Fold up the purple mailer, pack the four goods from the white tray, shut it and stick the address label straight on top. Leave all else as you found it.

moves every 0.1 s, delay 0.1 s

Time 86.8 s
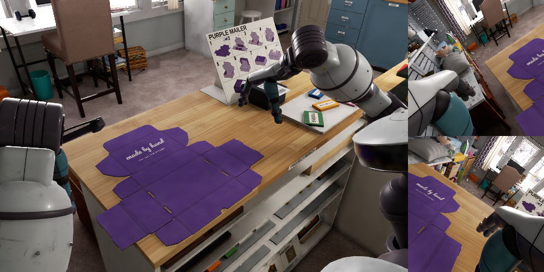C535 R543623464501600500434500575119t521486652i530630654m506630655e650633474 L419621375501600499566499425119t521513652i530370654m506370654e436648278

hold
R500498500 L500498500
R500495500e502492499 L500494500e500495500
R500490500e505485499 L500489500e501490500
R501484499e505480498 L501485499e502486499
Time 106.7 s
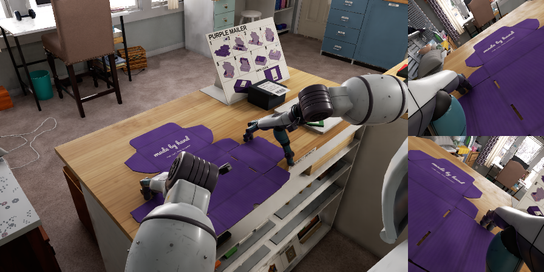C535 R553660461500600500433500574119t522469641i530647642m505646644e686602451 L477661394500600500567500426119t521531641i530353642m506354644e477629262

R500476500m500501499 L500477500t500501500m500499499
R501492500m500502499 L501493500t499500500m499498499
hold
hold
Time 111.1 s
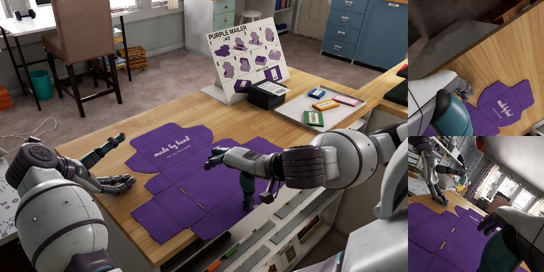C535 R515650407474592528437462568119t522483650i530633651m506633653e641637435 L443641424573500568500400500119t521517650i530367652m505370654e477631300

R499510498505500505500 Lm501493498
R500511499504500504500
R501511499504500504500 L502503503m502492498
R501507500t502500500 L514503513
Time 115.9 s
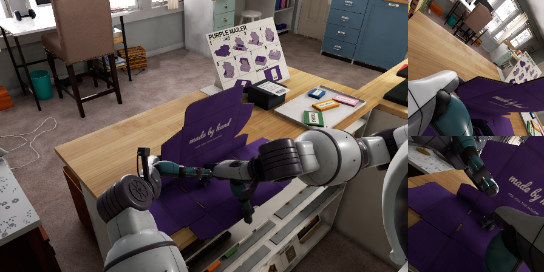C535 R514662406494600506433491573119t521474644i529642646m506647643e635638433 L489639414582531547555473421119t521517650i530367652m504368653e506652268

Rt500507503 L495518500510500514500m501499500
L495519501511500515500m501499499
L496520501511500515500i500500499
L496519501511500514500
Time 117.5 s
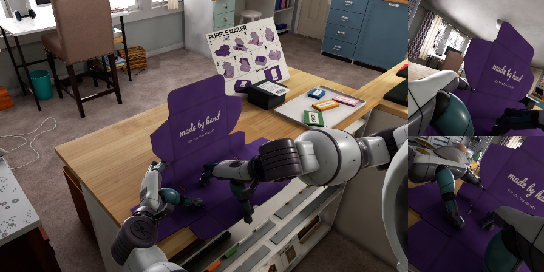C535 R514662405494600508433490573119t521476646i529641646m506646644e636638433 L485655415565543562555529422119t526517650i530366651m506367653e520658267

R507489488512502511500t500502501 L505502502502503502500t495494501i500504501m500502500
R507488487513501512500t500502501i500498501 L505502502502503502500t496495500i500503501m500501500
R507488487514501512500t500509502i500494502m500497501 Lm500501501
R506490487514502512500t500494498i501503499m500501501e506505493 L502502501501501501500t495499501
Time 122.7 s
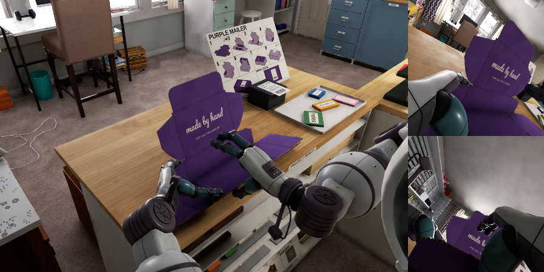C535 R516635407447557563463418543119t522488651i530632652m506634653e644636435 L497650413576539552559493420119t524514649i530355639m506351638e514654260

Rt500494498 L494503498502496501500t499494501i500505503m500503502
Rt501494498 L494502498501496500500t499496501i500504503m500503503
L495501498501497501500t500496501i500504503m500503503
Rt501498500 L496501498501497501500m500503502
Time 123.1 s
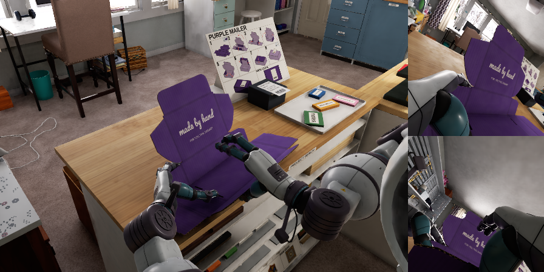C535 R518636406447557562463418544119t521484650i530632652m506634653e645636435 L494651412572539557564495423119t522506651i529360643m506355641e517655258

Lt500501500m500502502
Lt499523493i501494500m500499503
Rt500501500 Lt496524493i501493500
Lt496517494i501495500
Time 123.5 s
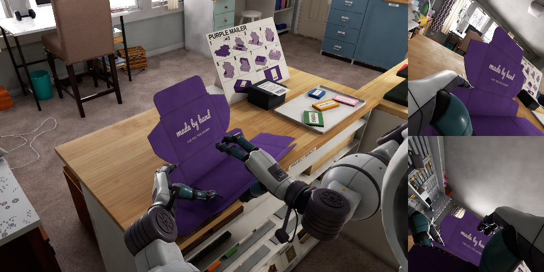C535 R518636406447557562463418544119t522481650i530632652m506634653e645636435 L493651412570539559566496425119t521517648i529357644m506356645e518655258

Rt500501500 Lt499506497i501498500
Rt500501500 L501501500t501503498i501500500
Lt503502499
Rt500501500 Li500502501
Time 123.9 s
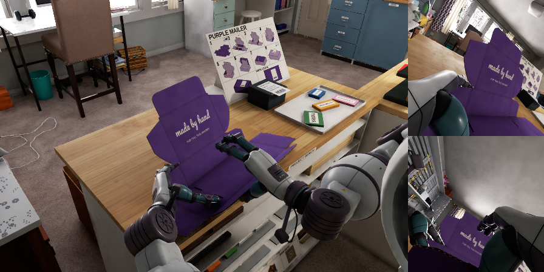C535 R518636406447557562463418544119t522483650i530632652m506634653e645636435 L493651412570539559566496425119t520527644i530354644m506355645e518655258

Lt501500500
Li500502501
hold
Li500502501
R501500500
L501499499
Li500502500
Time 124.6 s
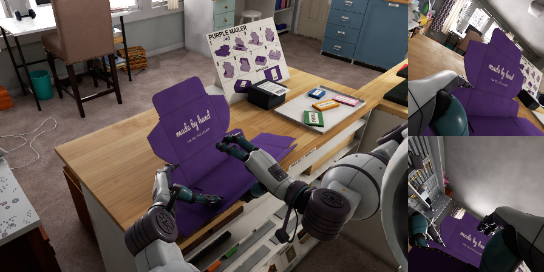C535 R518636406447557562463418544119t522483650i530632652m506634653e645636435 L493652412570539559566496425119t521528643i530356645m506355645e518655258

hold
Rt499500501
R500501500t500499500i500499501
R504504498500498500500i500496502m500496502
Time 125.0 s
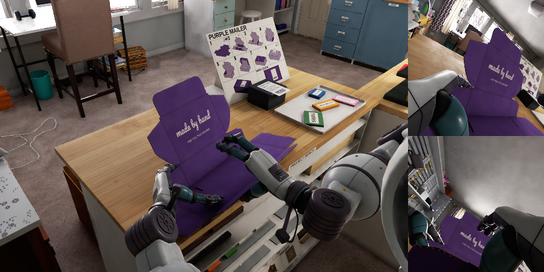C535 R518636406447557562463418544119t521482650i530633652m506634653e645636435 L494651411570539559566496425119t521528644i530357645m506355645e518655258

R508509495501496500500i500492502m500492502
R511512494501495501500i500490501m500490501 Li501500500
R512512493500495501500i500490500m500489500
R512512494500495500500i500491500m500490500 Li500499500
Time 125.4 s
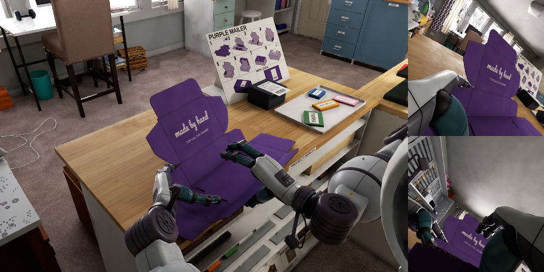C535 R522639404443557560461418541119t522482650i530622654m506624654e650636435 L494651411570539559566496425119t521528644i530357645m506355645e518655257

R511511494500494500500i500491500m500490500e515492506 Li500499500
R511512494500494501500i500490500m500490500e515491506 Li500499500
R511511494500495501500i500490500m500489500
R514509501501497500500i500490500m500489500
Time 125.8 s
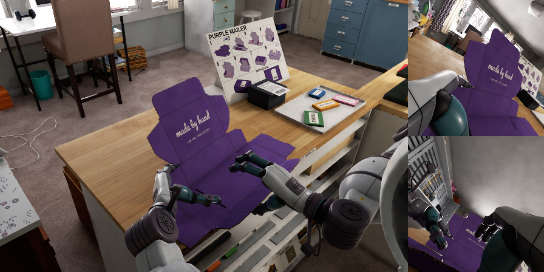C535 R526644401438556555459417538107t522482650i530609654m506611654e658633437 L493651411570539559566496425119t521528644i530356645m506355645e518655257

R518507509501499500500i500490500m500489500
R521504514501499501500i500489500m500489500e524484508
R521504515i500495500m500495500e524483509
R520504515500500501500i500496500m500495500e523483507
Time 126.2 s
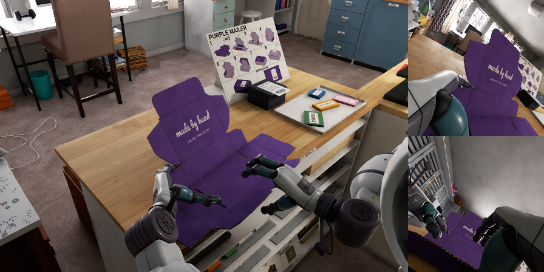C535 R535647406436555555458416535093t522482650i530595654m506596654e669626441 L494651411570539559566496425119t521528644i530356645m506355645e518655257

R520505515501500501500t500506502m500499500e522484505
R520504515t500501501i500500501e522483505 L500500500
R520505514501500501500t500503502i500499500m500499500e521485504
R514503509t500505502
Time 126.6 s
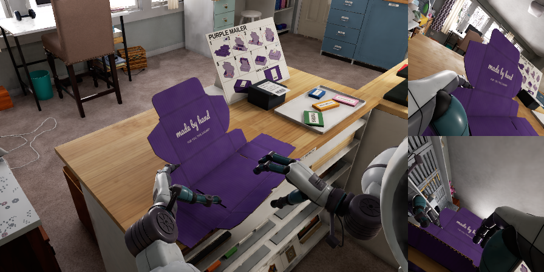C535 R543649411436553555459416535090t521484651i530595655m506595654e677621442 L494652411570539559566496425119t521528644i530356645m506355645e518655257

R507504503t500509502 Li500501500
R502504499t500511501
R501504498t500510500
R501503499t500509500
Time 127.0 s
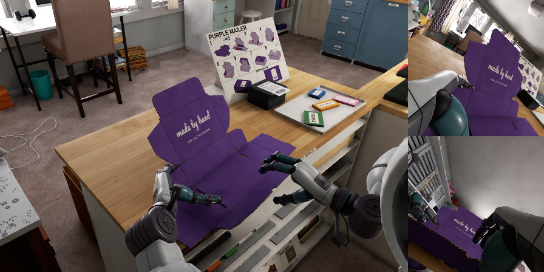C535 R546651413435553555460415534075t522498653i530593654m506593654e681618443 L493652411570539559566496425119t521528644i530357645m506355645e518655258

Rt500509500 Li500499500
Rt500510500
Rt500511500
Rt500511500
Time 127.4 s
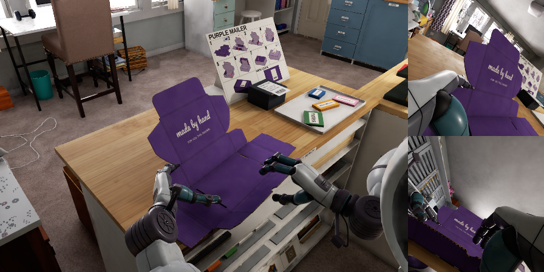C535 R546651413435553555460415534063t522510653i530593654m506593654e681618442 L494652411570539559566496425119t521528644i530356645m506355645e518655258

Rt500511500
Rt500506500
Rt500505500
Rt500505500i500497500m500498500
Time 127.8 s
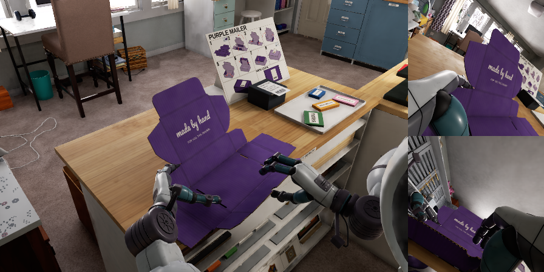C535 R546651413436553555460415534053t522519653i530593654m506593654e681618442 L494652411570539559566496425119t521528644i530356645m506355645e518655258

R501503499t500501500i500499500m500499500 L504498503498499498500t500503498i500497497m500497498
R503507499502500502500t499503500i500496500m500496500 L511495508494497495500i500496497
R504510499503500503500t499505500i500496500m500496500 L515492511491495493500
R505511498502500503500i500496500m500496500 L517491512490495493500i500498498
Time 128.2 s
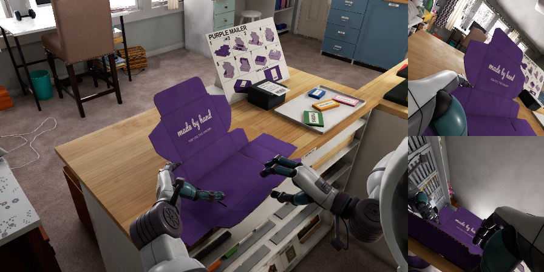C535 R547653412434550556462413532045t521524653i530589654m506589654e681619441 L497650414571539559568486428119t521530642i530352642m506353644e520657261

R504509498502500502500t500505500i500496500m500496500 L517492512490496493500i500499499
Rt500505500i500496500m500496500 L516492512490496492500
Rt500505500i500496500m500496500 L512494509492496494500
Rt500505500i500496500m500496500 L507496505i501501501
